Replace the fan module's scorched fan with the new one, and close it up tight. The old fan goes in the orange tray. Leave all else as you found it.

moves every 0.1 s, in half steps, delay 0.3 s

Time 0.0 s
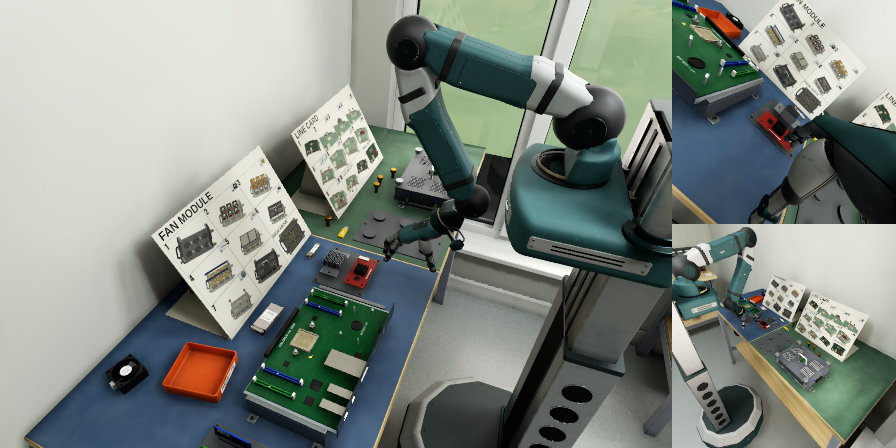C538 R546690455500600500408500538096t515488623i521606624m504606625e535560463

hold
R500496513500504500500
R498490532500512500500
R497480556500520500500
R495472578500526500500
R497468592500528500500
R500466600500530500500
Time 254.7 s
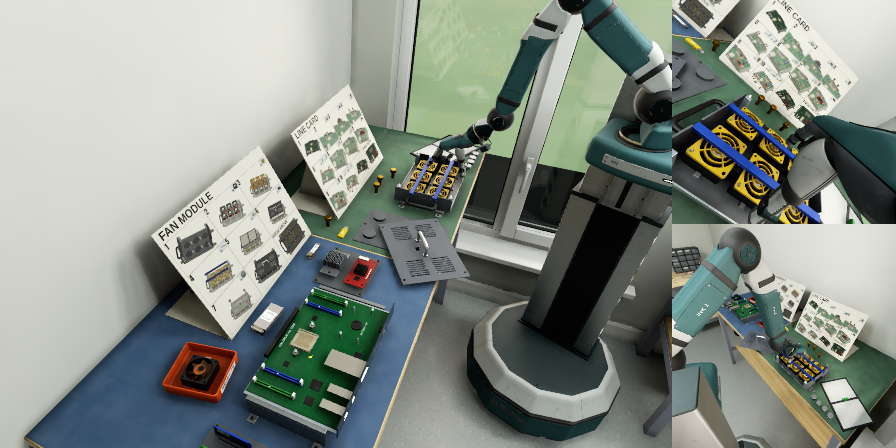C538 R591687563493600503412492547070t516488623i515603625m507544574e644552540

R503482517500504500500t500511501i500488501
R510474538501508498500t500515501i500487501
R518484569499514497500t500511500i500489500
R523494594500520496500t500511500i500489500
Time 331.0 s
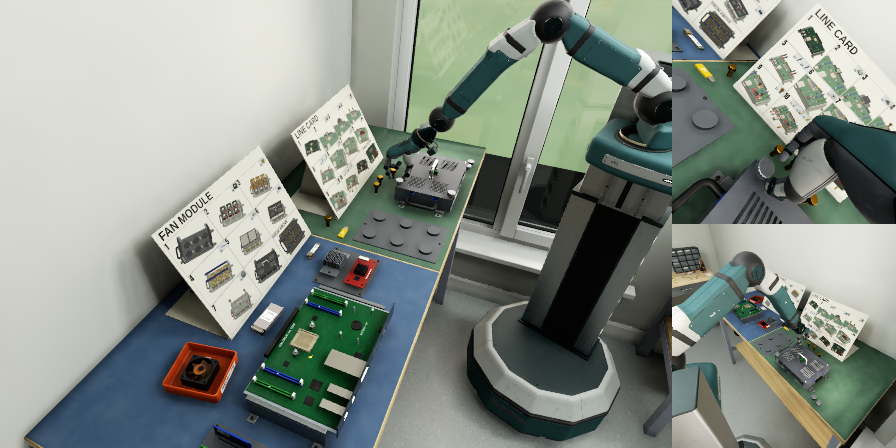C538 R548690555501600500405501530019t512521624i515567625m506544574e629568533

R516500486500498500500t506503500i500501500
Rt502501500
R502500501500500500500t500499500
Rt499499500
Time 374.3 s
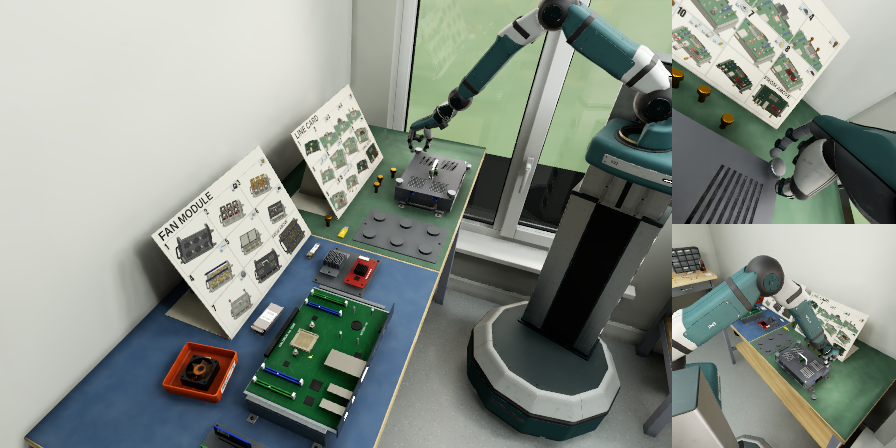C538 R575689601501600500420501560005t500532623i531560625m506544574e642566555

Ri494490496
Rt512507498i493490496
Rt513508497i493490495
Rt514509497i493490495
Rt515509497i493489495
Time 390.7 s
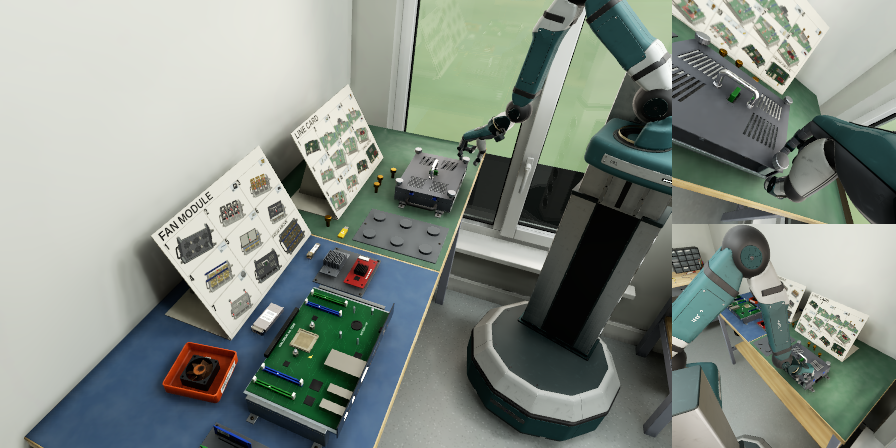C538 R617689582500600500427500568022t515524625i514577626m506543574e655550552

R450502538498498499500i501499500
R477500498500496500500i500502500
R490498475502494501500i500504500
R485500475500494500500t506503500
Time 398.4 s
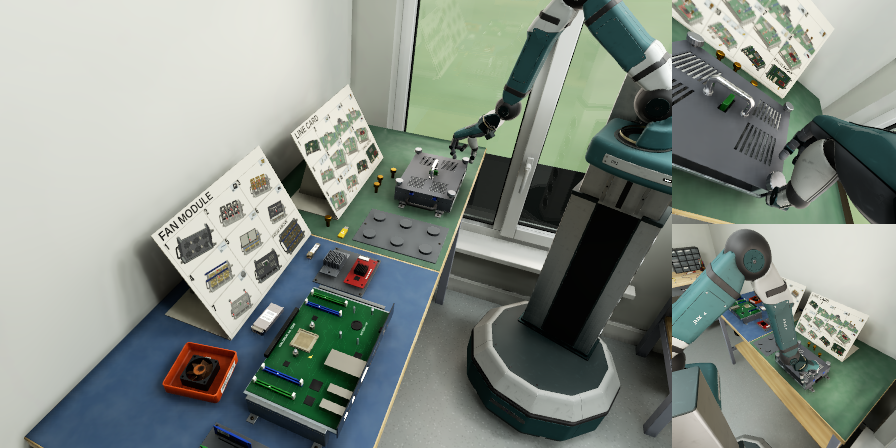C538 R608689584501600500423500564027t513514625i515570625m506543574e652552551

R512502526500508500500t495497501i499498500
R517500528500508500500i498498500
R533500527498510499500i497499500
R544502524498510499500
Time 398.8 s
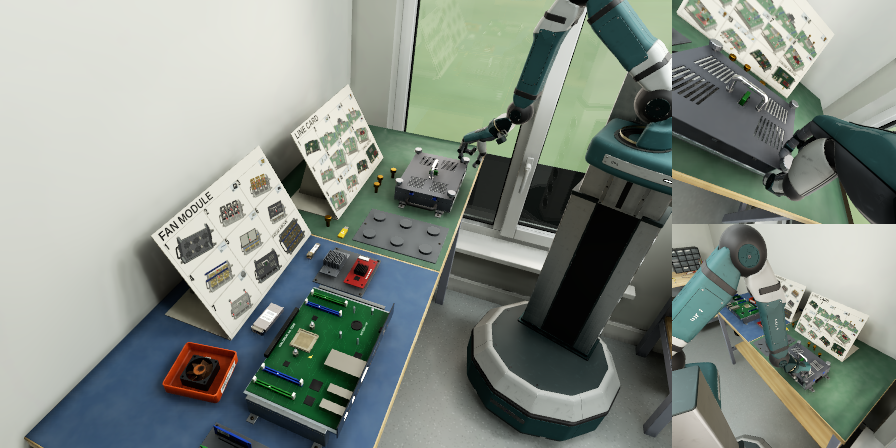C538 R615689578500600501424500565017t518526624i518571625m506543574e653550551

R515502519498504499500i496490499
R469500509500496500500i498488499
R461500503i499492499
R481500502500498500500
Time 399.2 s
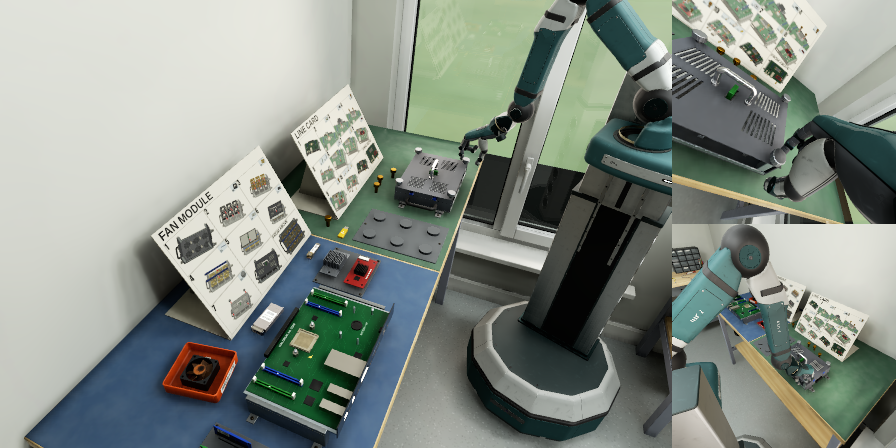C538 R619689583500600500427500569021t516523625i515576626m506543574e655550553

Ri500500499
Rt500504500i501496500
Rt500506499
Rt499506500
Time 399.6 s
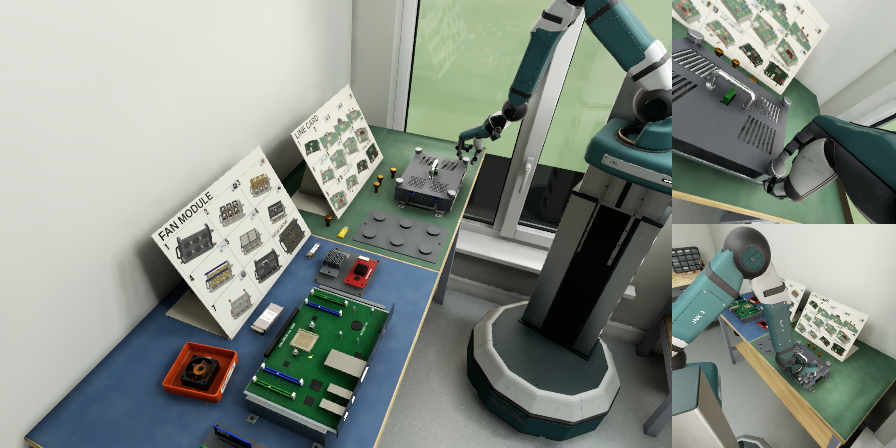C538 R613689584500600500426500567017t515523625i515566625m506543574e654551552

Rt500506500i500501500
Rt500501500i500498500
Rt500505498i500493498m500500499
Rt500509497i501487497m500500497
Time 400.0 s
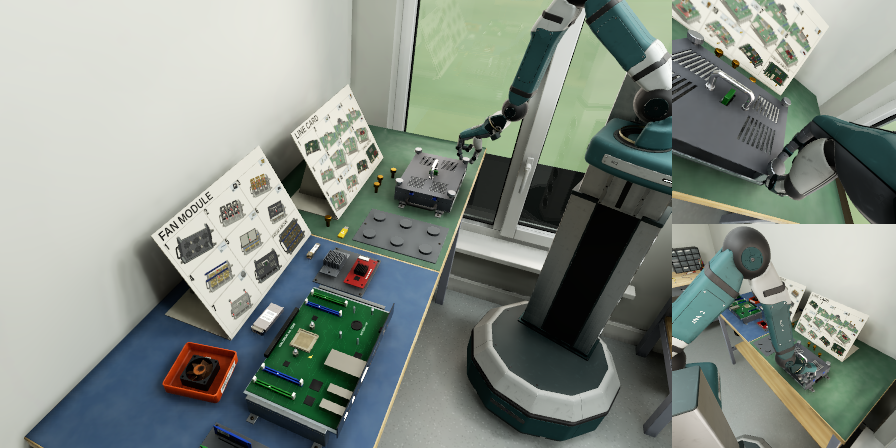C538 R613689584500600500426500567011t515528625i516565626m506543574e654551552

Rt501512496i502486495
Ri502487496m500500497
Rt501512497i502487496m500500497
Rm500500497
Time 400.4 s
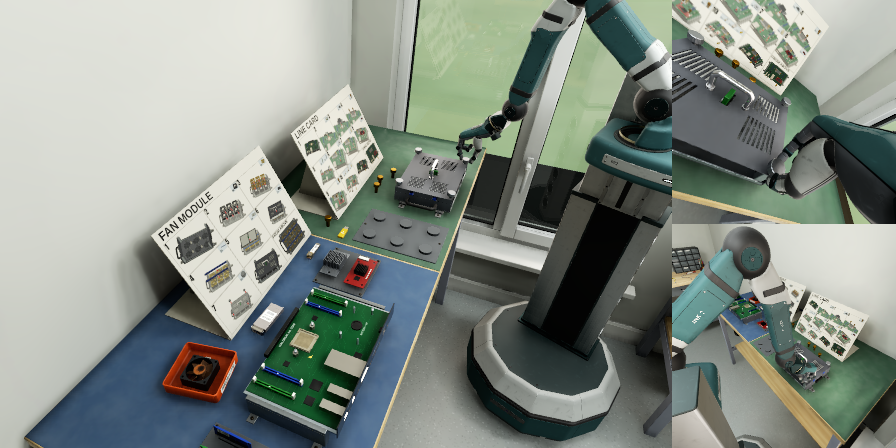C538 R613689584500600500426500567009t515529624i515564625m506543573e654551552

Rm500500497
hold
Rt501514496m500500501
Rt501503499i501497499m500500503
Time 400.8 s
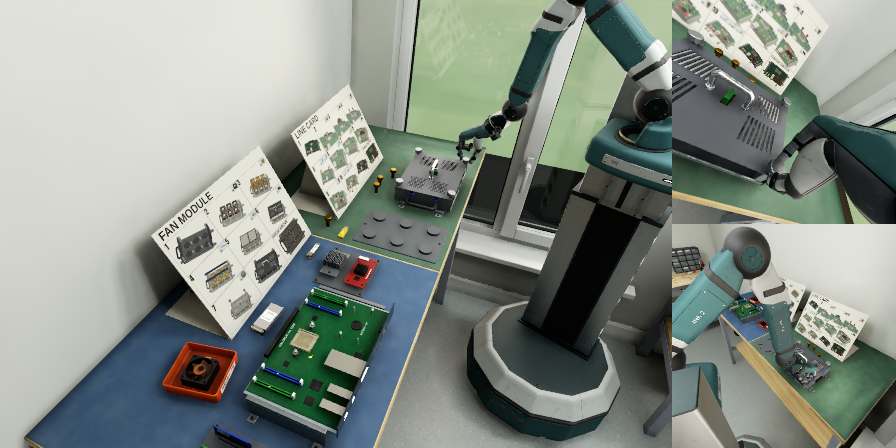C538 R613689584500600500426500567009t516529624i515564625m506544568e654551552

Rt500495500i500505500m500500504
Rt497495500i503504500
Rt491498500i508502500m500500503
Rt486503500i512497500
Rt486507500i513494500m500501502
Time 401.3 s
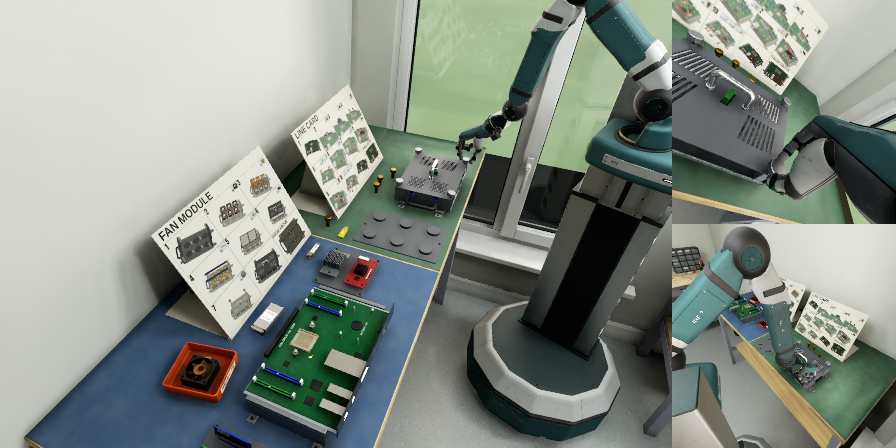C538 R613689583500600500426500567014t515526624i516567625m506544572e654551552

Rt492508500i507492500m500501502
Rt502511499i500490498
Rt509513499i494487497
Rt511513498i493486496m500500501
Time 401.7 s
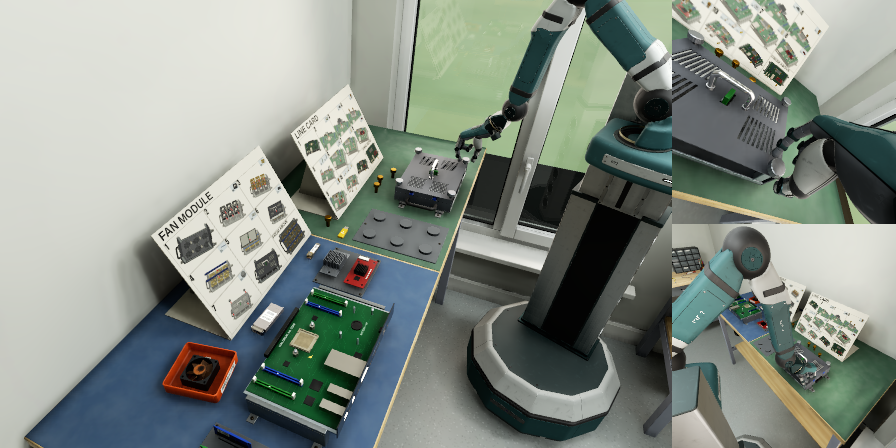C538 R613689583500600500426500567007t500531624i530562625m506544574e654551552

Rt511508499i494490496
Rt512507499i494490496
Rt512508498
Rt513508497i493490495
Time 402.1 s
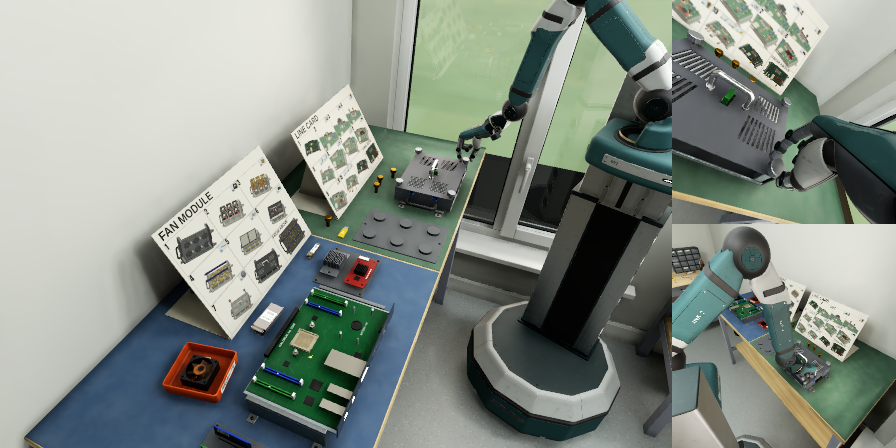C538 R613689583500600500426500567000t503536624i528558625m506544575e654551552

Rt514509497m500500501
Rt515509497i493489495
Rt516510497
Rt516511497i496488496
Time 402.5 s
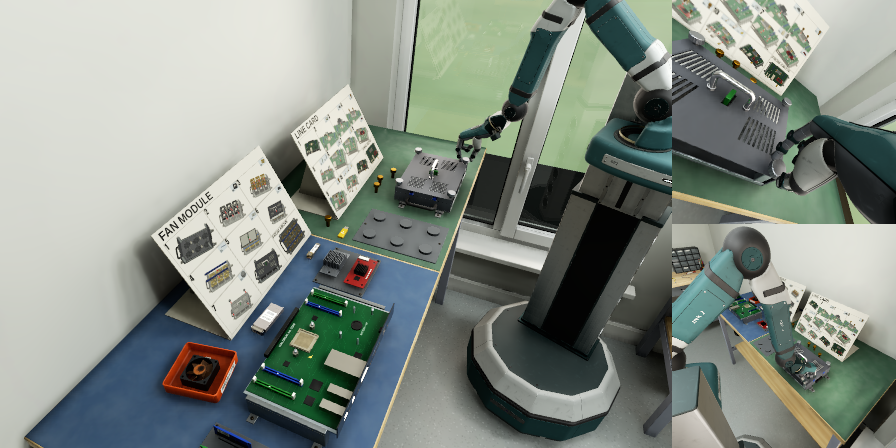C538 R613689583500600500425500567003t502534623i523560625m506544576e653551552

Rt517512497
Rt513495501i497504500
Rt513492501i498506500
Rt511493501i500506500
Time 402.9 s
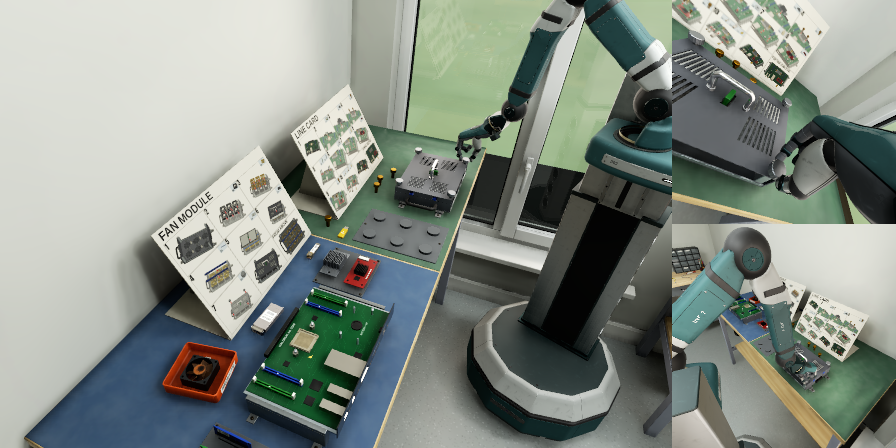C538 R613689583500600500425500567005t503533622i517562625m506544576e653551552

Rt498498501i505502500
Rt489502500i511498500
Rt485506500i513494500
Rt489508500i510493500
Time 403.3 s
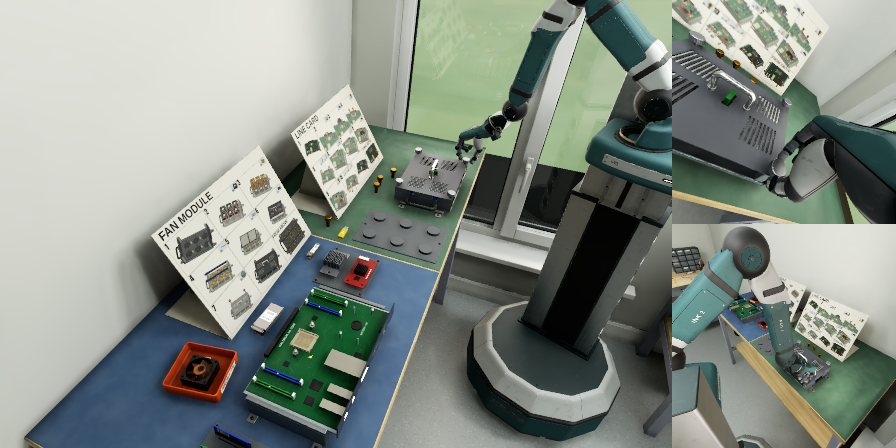C538 R613689583500600500426500567016t514525624i517568625m506544577e653551552

Rt498509500i503491499
Rt507512499i496488497
Rt511514498i493486496
Rt511508499i493489497
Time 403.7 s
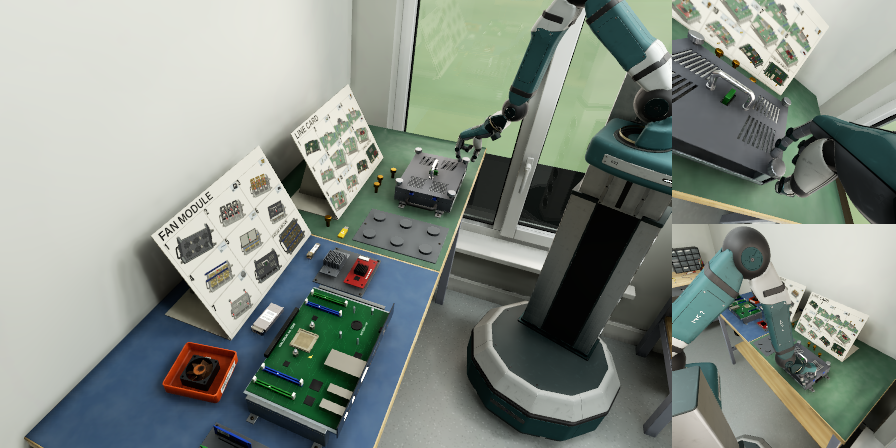C538 R613689583500600500426500567005t500533624i530560625m506544577e654551552

Rt511508499i494490497
Rt512508499i494490496
Rt512508498i494490495
Rt514509497i494490495
Ri494489495
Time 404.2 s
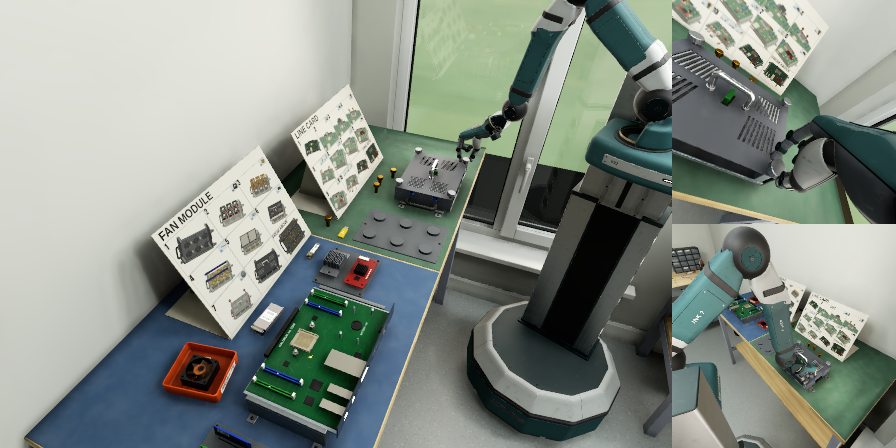C538 R613689583500600500426500567001t503535624i527559626m506544577e653551552

Rt516510497i494489496
Rt517511497
Ri496489496
Rt514510497i498490496
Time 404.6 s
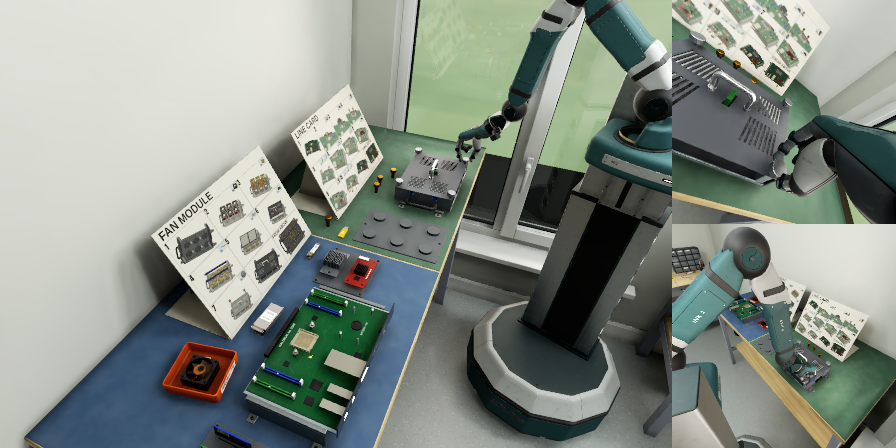C538 R613689583500600500425500566004t502533623i521560625m506544577e653551552

Rt514503499i498497498
Rt512495501i498505500
Rt511493501i499506500
Rt507495501
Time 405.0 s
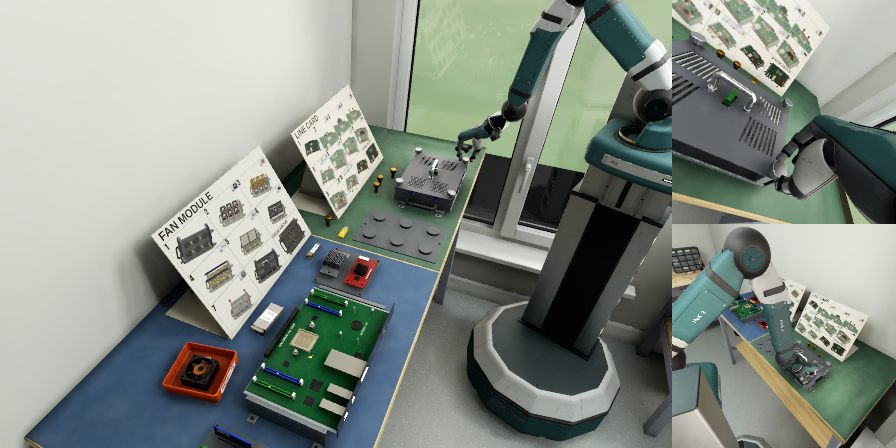C538 R613689583500600500425500567007t505531623i516562625m506544577e653551552

hold
hold
hold
hold
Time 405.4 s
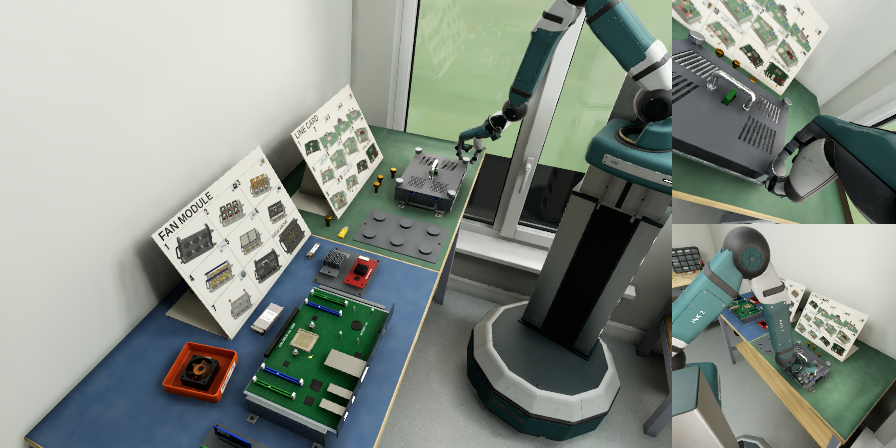C538 R613689583500600500426500567016t516525624i516568625m506544577e653551552

Rt500501500m500499498
hold
R500496500t500493500i500508500
R500480500t500489500i500511500
R501458498t500494500i500506500
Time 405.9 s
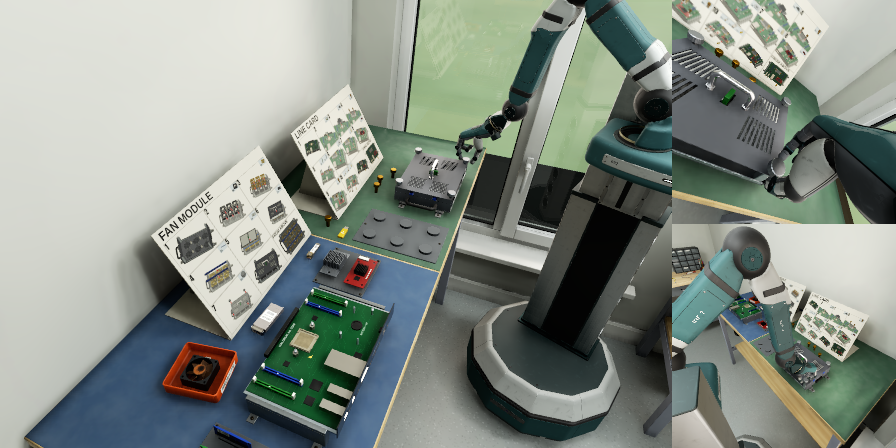C538 R613689583500600500426500567016t516525624i515568625m506544575e654551552

R508434493t500490500i500510500
R518420486
R535428473
R549444464
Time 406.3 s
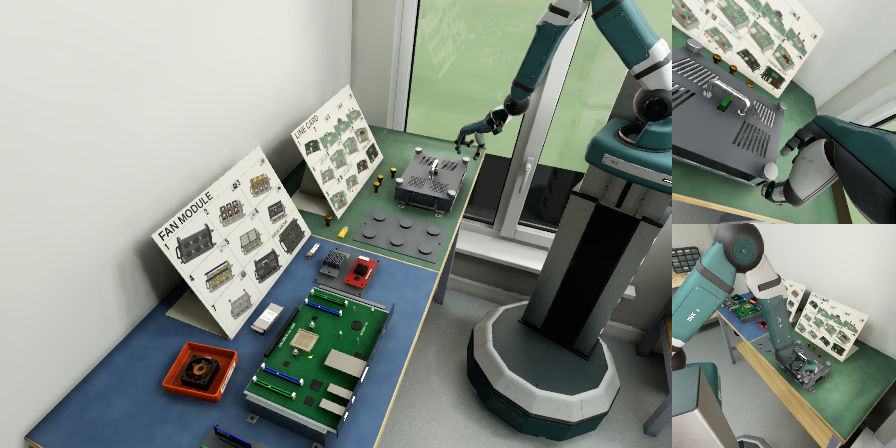C538 R614680583500600500426500567030t516516624i515578625m506543575e659544548

R544460468498502499500
R532474476
R517488488
hold
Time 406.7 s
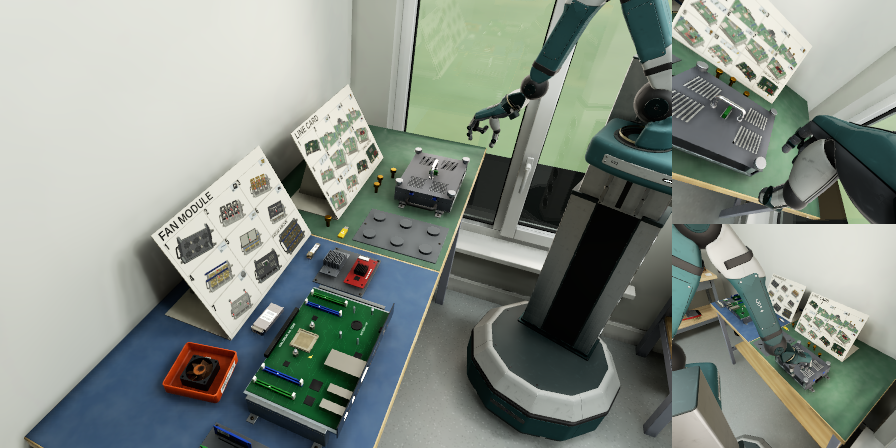C538 R623667576500600500426500568039t516510624i515584625m506543575e671533538

hold
hold
hold
hold
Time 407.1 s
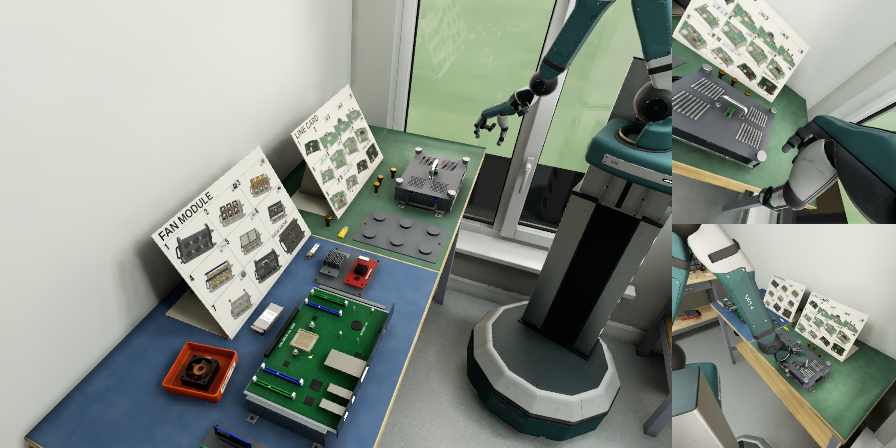C538 R625666575500600500427500568039t516510624i515584625m506543575e673531536

hold
hold
hold
hold
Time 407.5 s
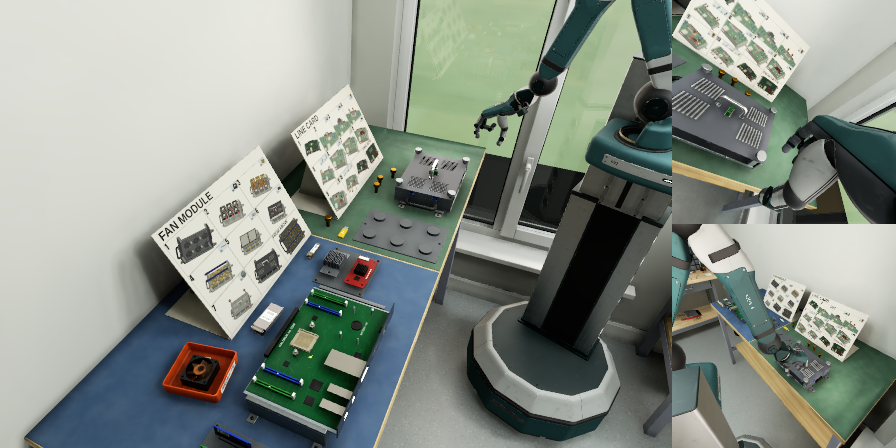C538 R625666575500600500427500568039t516510624i515584625m506543575e673531536

hold
hold
hold
hold
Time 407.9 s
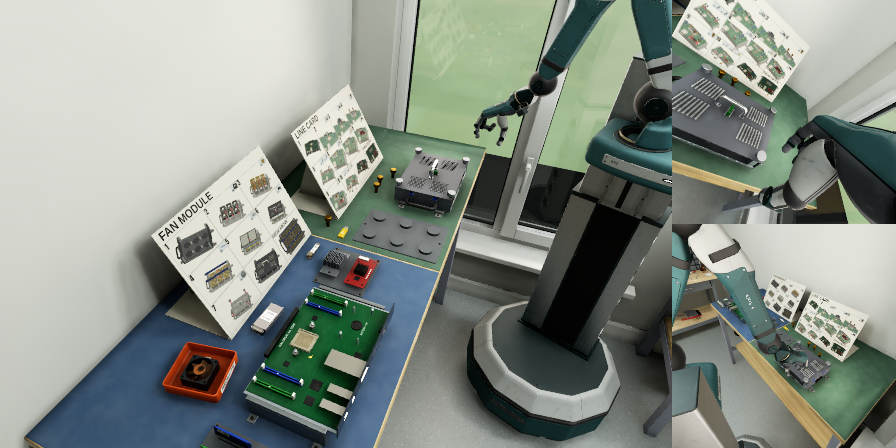C538 R625666575500600500427500568039t516510624i515584625m506543575e673531536

done
